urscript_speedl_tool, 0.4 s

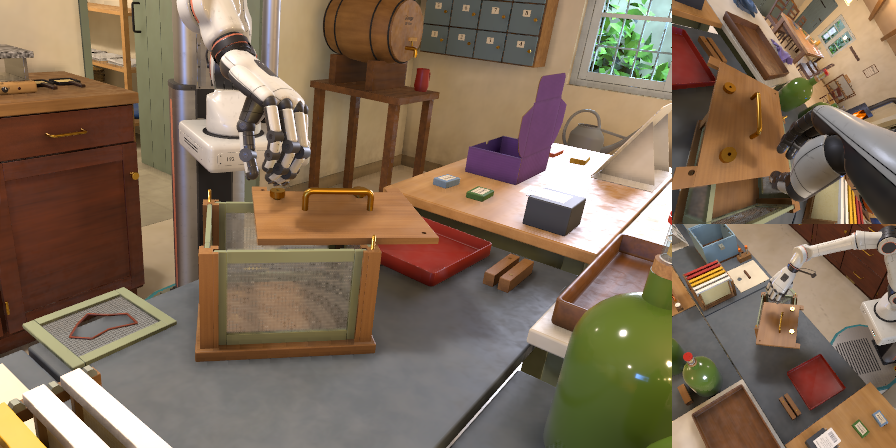R -94 283 902, -6 98 -21, 92 -3 -40, 34, tips 21 39 177, 30 94 178, 6 94 178, -18 95 173, -39 98 155. Base. Camera 1282, 3 38 92, 100 -8 0

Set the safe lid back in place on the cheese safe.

speedl(in_tool([0.070, 0.083, -0.041, 0.12, 0.17, 0.74]), a=5)
rq_move(190)
set_thumb([0.000, 0.000, 0.000])
set_index([0.000, 0.000, 0.000])
set_middle([0.000, 0.000, 0.000])
set_ring([0.000, 0.000, 0.000])
set_little([0.000, 0.000, 0.000])
set_base([0.000, 0.000, 0.000])
